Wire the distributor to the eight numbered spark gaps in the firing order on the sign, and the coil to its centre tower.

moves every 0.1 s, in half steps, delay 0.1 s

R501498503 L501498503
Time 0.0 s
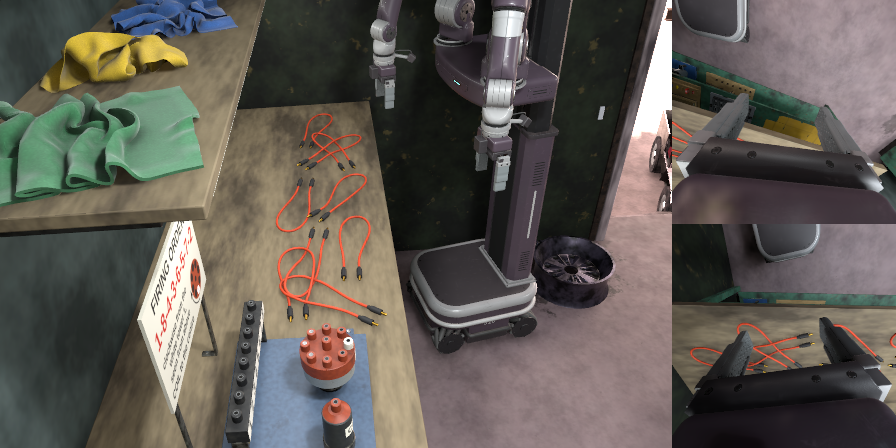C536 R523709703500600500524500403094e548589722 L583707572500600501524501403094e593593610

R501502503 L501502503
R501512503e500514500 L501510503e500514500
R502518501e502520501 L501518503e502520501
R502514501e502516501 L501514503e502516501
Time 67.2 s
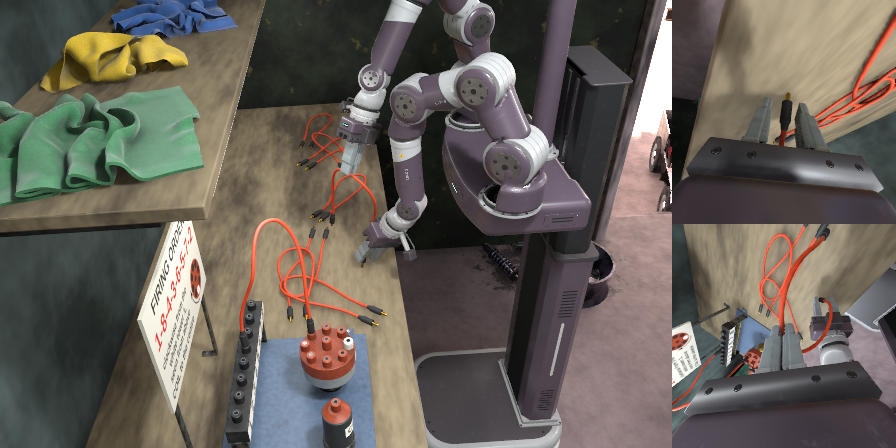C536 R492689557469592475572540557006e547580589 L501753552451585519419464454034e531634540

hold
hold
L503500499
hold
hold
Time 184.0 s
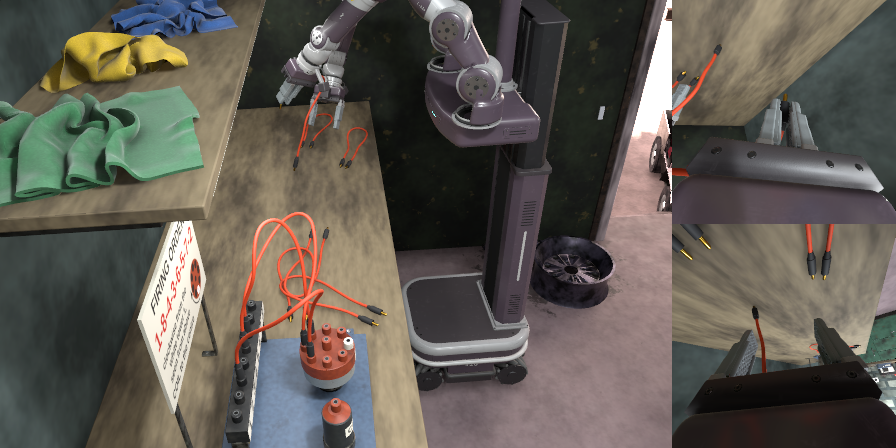C536 R472725694479582447593500463080e516616717 L445681650441579513430457443014e532592624

hold
hold
hold
hold
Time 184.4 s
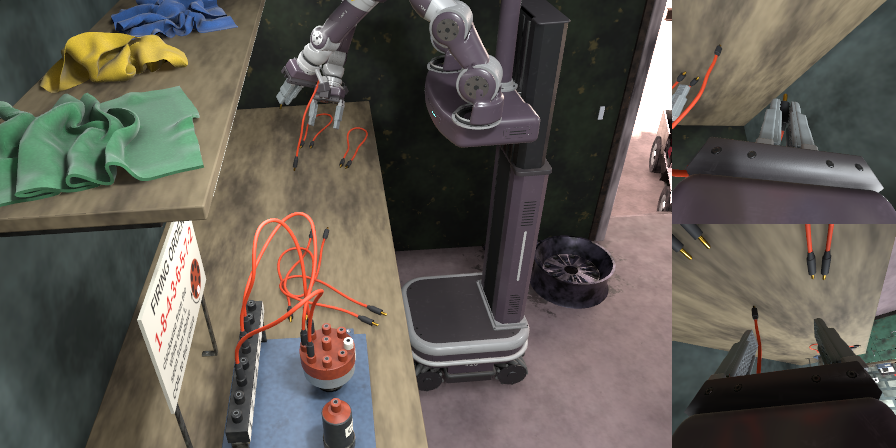C536 R472725694479582447593500463080e516616717 L445681649441579513430457443014e532592624

R491510496498498504465
R477522493496494507500
R461538489496488513500 L503498499
R445550489493486519500
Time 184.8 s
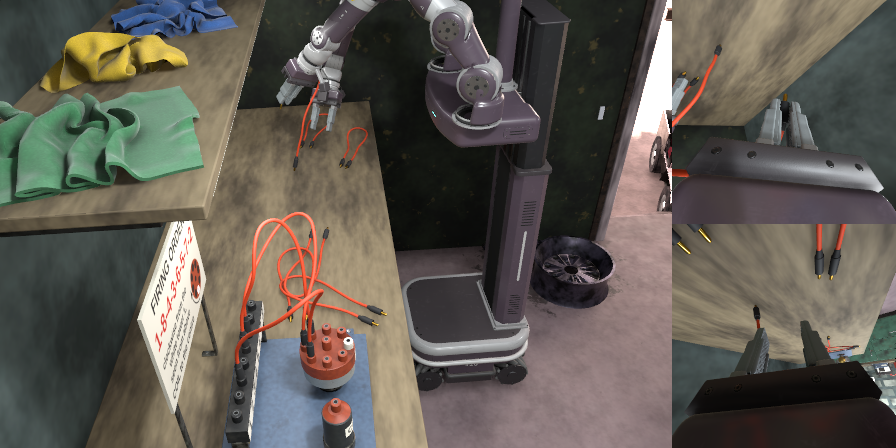C536 R468729693478580444594503466045e514620717 L446681649440579513430457442014e532592624

R438558485492486521500
R436560484491486522489
R448552483494488522500
R459542484496492518500
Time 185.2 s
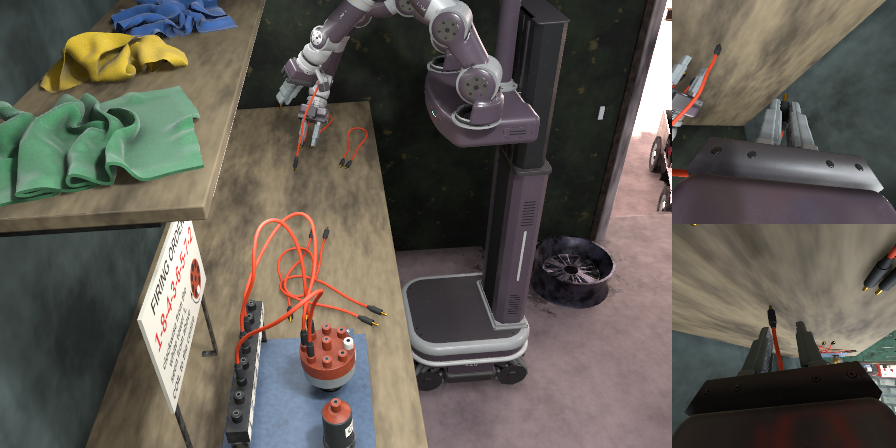C536 R455742690474573437596514477034e506637718 L445681649440579513430457442014e532592624

R468530484497494514500
R476524481497496510500
R482520478499498506500
R487520476500500504500
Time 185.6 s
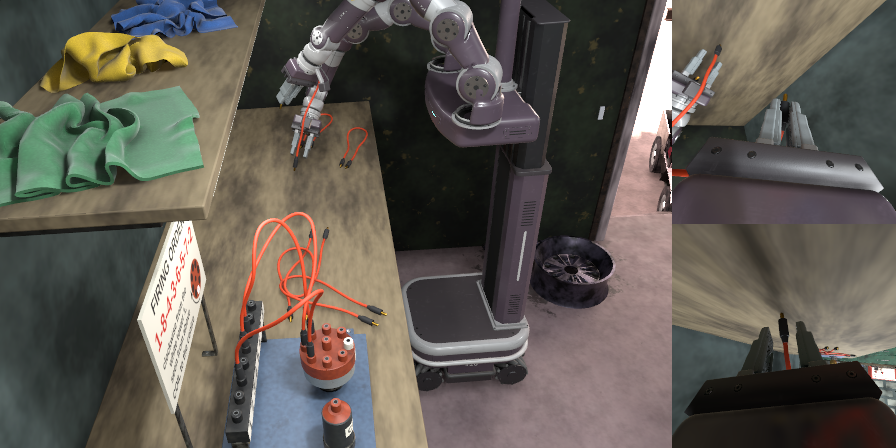C536 R448748686471569434596522481034e503650718 L445681649440579513430457443014e532592624

R491516473
R495512473
R499506484
hold
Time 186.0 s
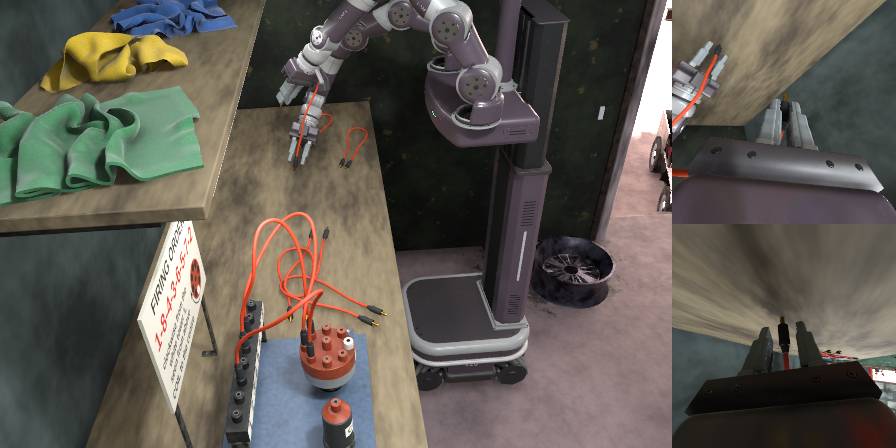C536 R446752681470569434595523481034e502654714 L445681649441579513430457443014e532592624

R503498499
R503498499500500500466
hold
hold
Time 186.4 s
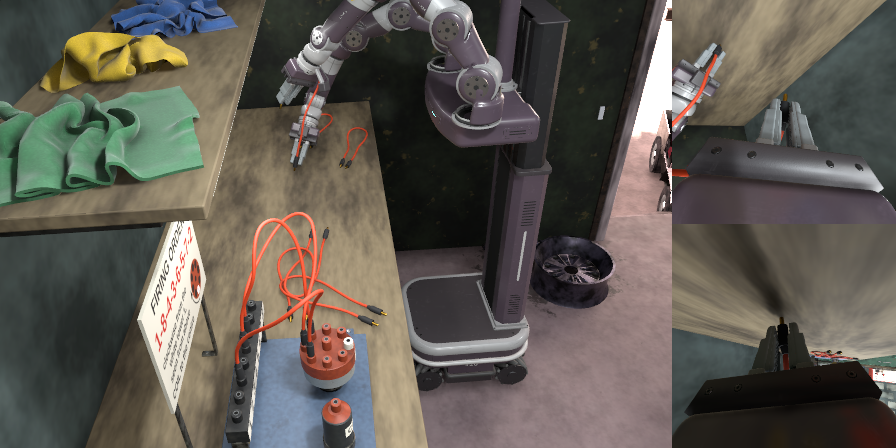C536 R446752681470569434595523481014e502655714 L445681649440579513430457443014e532592624

hold
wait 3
R503478499 L517502493503500499500
R505454498 L532506485505500498500
R516428495501506498500 L550510476505498498500
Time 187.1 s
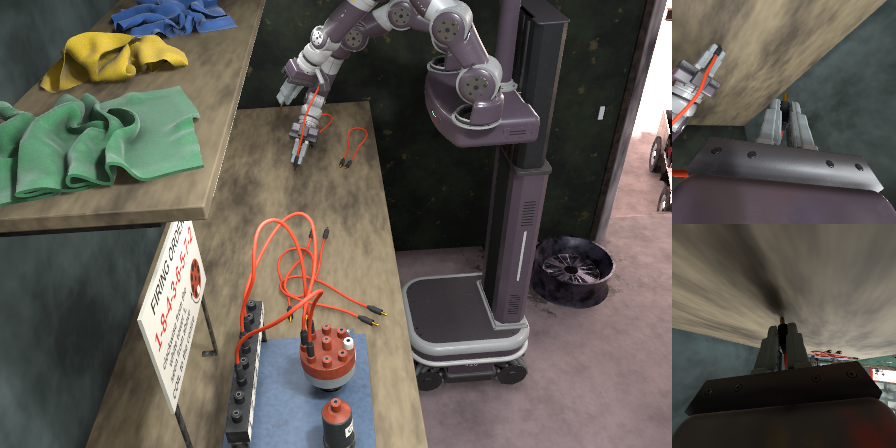C536 R446751681470569434595523480014e502653714 L446681649441579513430458442014e533591624

R533414492500512496500 L564514469508498497500
R553408493500518491500 L577518462512498495500
R568414493501524489500 L582520460512496493500
R575418492500528487500 L584522461513496491500
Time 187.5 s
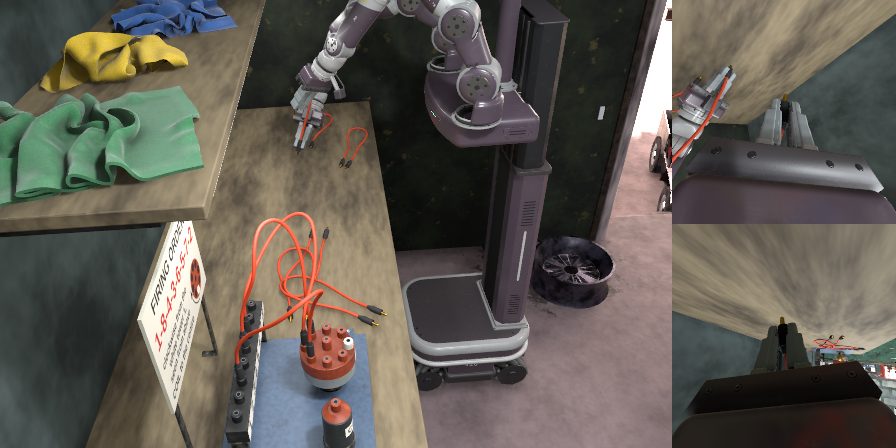C536 R452734680466570437594521472014e507634712 L458684643442580518430463439014e538587619

R580422492500530487500 L584524461514494489500
R584426492500532487500 L582524460517492488500
R586428493499532484500 L582522460518490486500
R584428492499530484500 L582522460519488485500
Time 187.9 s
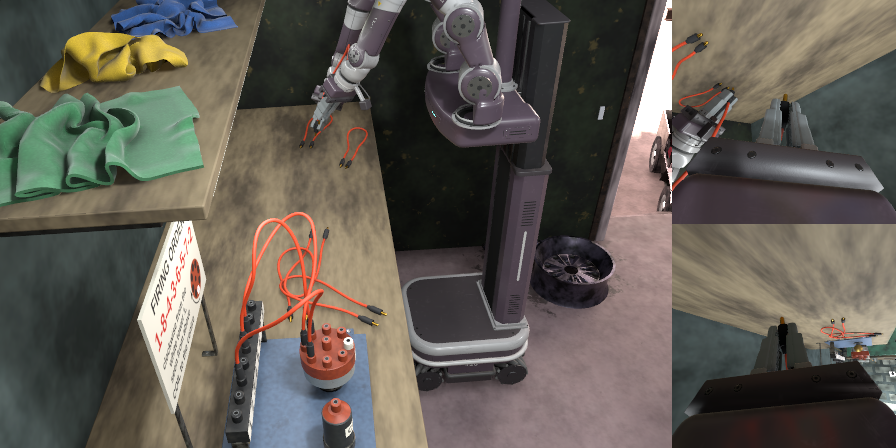C536 R469718680458574447586513451014e522612708 L476688634447581524431475432014e544583614

R583428494501530485500 L579522461520484486500
R583430494502530483500 L569518465520484487500
R579434494502528483500 L560514469517484488500
R563448495500522487500 L544510479513486491500
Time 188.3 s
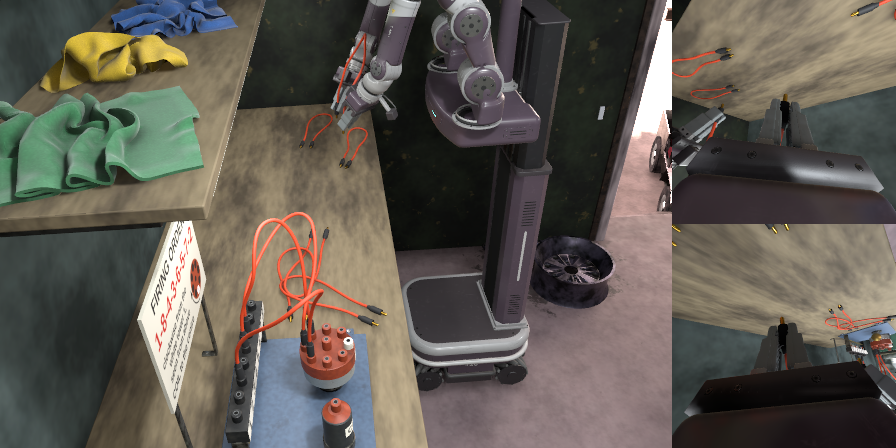C536 R486703679456579457574505433014e542595703 L492693626452582531437492423014e547581608

R544464497500514491500 L529506487510490494500
R522480500500508496500 L514504494
hold
hold
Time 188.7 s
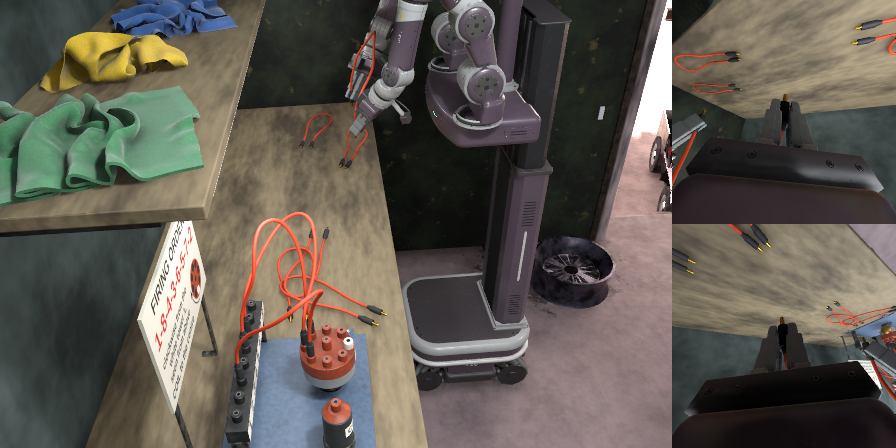C536 R496694678456582463565501424014e555586701 L499694623453582533443501418014e548581605

hold
hold
hold
hold
hold
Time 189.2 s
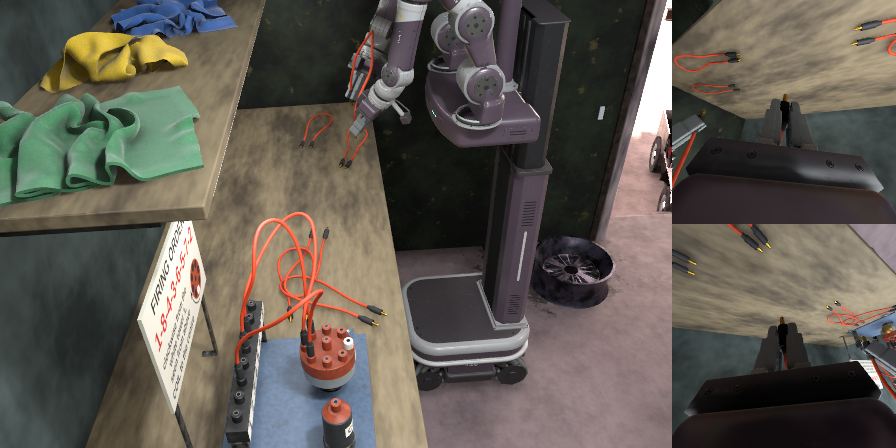C536 R496694678456582463565501424014e555586701 L499694623453582533443501418014e548581605

hold
hold
R502498501 B500501500
B500505500
B500511500
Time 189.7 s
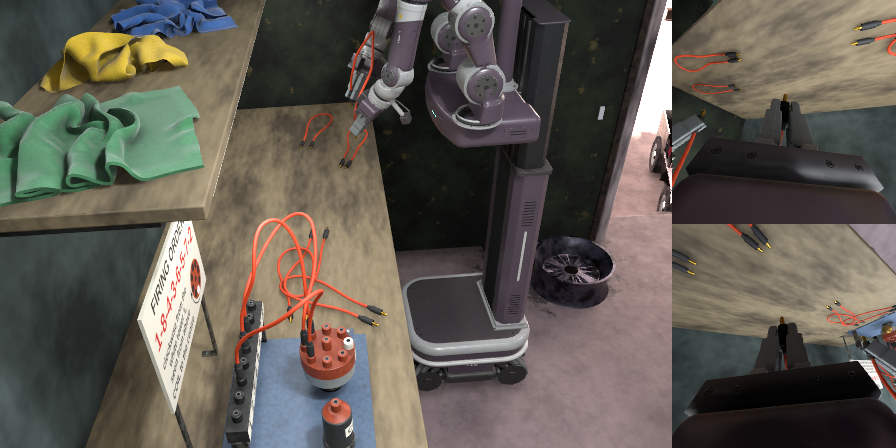C536 R496694678456582463565501424014e555586701 L499694623453582533443501418014e548581605

B500518500
B499524500
R501498494500500500500 B499529501
B499535501
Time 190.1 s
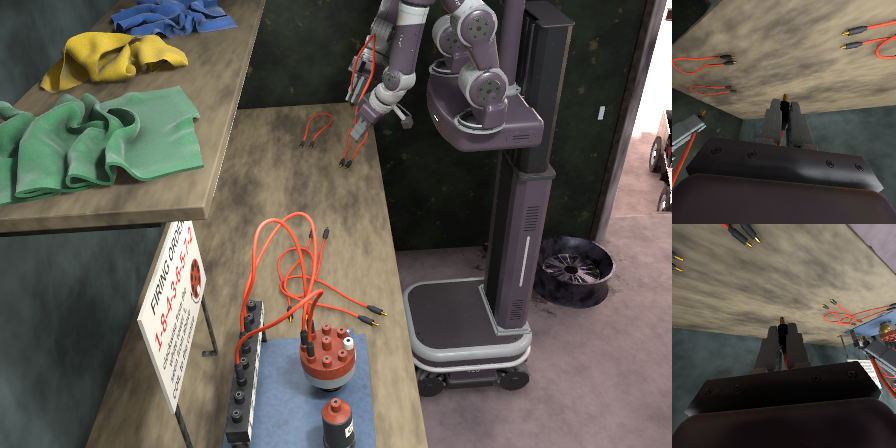C536 R496694670456582463565501424014e555586694 L499694615453582533443501418014e548581598

R503498499 B500540500
B500545500
B499549501
B499554501
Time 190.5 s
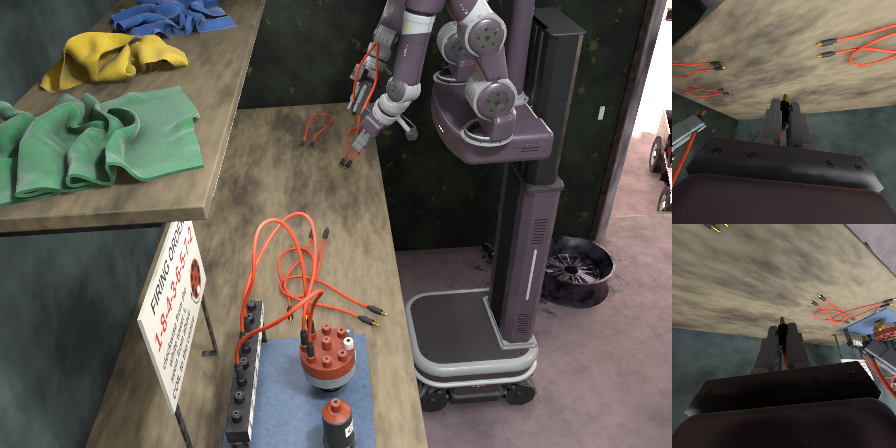C536 R497694652456582463565500424014e556586678 L500694597453582533443500418014e550581582

B499558501
B499562501
B499566501
B499568500
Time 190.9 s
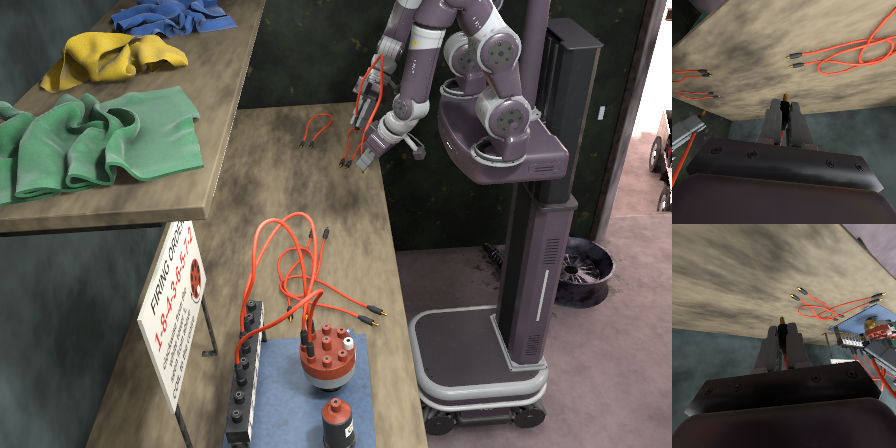C536 R499694627456582463565500424014e558586653 L503694571453582533443500418014e552581557

B499570500
B498572501
L502498501 B498574501
B499574501
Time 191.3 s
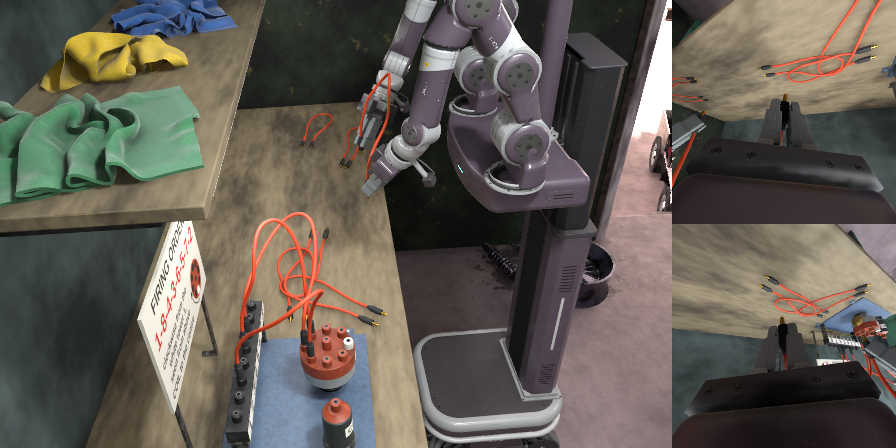C536 R502694596456582463566500425013e560586623 L505694541453582533443501418014e554581527

B499575501
B499576501
B498575501
B498573501
